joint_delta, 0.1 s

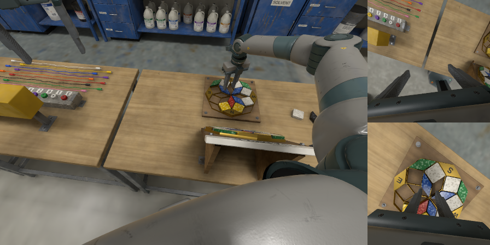R joints 76 52 -99 66 -90 67 17, 667 -504 72, 1 0 -100, -3 -100 0, 43. L joints 113 33 -95 92 -71 96 -121, 621 174 469, 0 0 -100, 0 -100 0, 128. Torso joints 863. Base. Head -20 57. Camera 123 -25 734, 51 -19 -84, -34 -94 0

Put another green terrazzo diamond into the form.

R501589495607481493466510 B500500500 E500500
